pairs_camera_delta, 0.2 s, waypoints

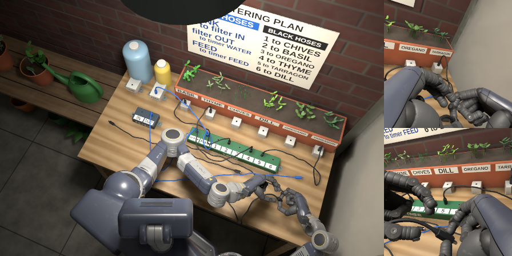R 331 274 1347, -70 1 72, 38 -84 38, 2, tips 18 34 106, 19 57 107, 6 45 63, -10 42 56, -22 42 51. L 306 245 1305, 79 54 30, -41 82 -40, 28, tips 15 -25 124, 24 -68 125, 6 -69 125, -10 -40 66, -22 -39 60. Base. Camera 2372, -2 -42 -91

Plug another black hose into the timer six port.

R: grip=-2 thumb thumb_x=+1 thumb_y=+8 thumb_z=-4 index index_x=+1 index_y=-5 index_z=-3 middle middle_x=+0 middle_y=+0 middle_z=+0 ring ring_x=+0 ring_y=+0 ring_z=+0 little little_x=+1 little_y=-1 little_z=+1 | L: position x=+2 y=+3 z=+4 rotation rx=+1.5 ry=-2.1 rz=+0.7 grip=-7 thumb thumb_x=+0 thumb_y=-5 thumb_z=+0 index index_x=+0 index_y=+2 index_z=+0 middle middle_x=+0 middle_y=+2 middle_z=+0 ring ring_x=+0 ring_y=+1 ring_z=+0 little little_x=+0 little_y=+0 little_z=-1 | base forward=+0 left=+0 turn_left=+0.0
